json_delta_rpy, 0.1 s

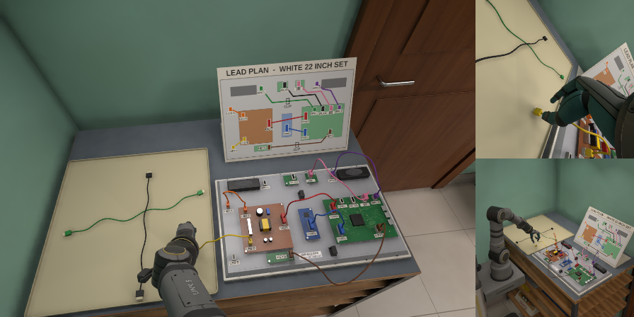R 412 122 899, 0 -11 -99, 100 -4 0, 12, tips 13 22 104, 13 57 106, 6 37 62. Base. Camera 159 35 1601, 58 -7 -81, -13 -99 0

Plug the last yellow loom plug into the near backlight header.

{}
